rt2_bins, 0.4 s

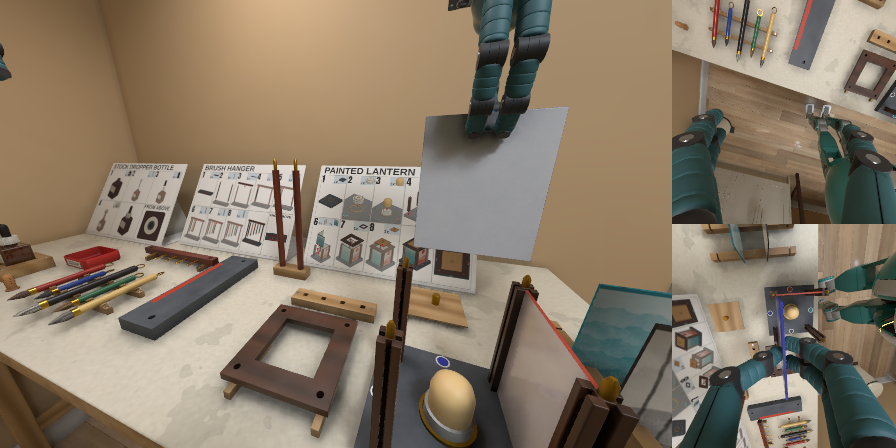R 438 -116 323, -11 3 -99, -95 30 12, 0, tips 0 -8 144, 12 6 146, -12 6 146. L 416 419 376, -1 0 -100, 1 -100 0, 126, tips 0 75 145, 12 -74 147, -12 -74 147. Base. Camera 201 7 292, 95 7 -29, 8 -100 0

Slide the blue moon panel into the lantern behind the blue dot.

0 128 128 124 128 128 129 255 128 128 129 128 128 128 128 128 128 128 128 128 128 128 128 0 128 128 128 128 128 128 128 128 128 128 128 128
